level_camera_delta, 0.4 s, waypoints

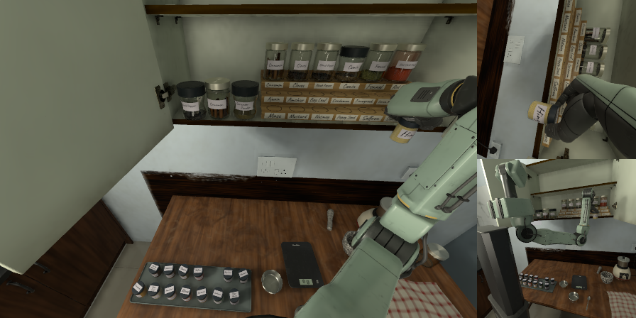R 473 216 447, 68 57 46, -56 -1 83, 26, tips 20 24 149, 20 85 150, 8 54 76, -14 51 68. Base. Head 24 38. Camera 1004, 0 62 79, 100 0 0

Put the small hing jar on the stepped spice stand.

R560422562501497499485t501518497i502482496m500500500r500499500 B500500500
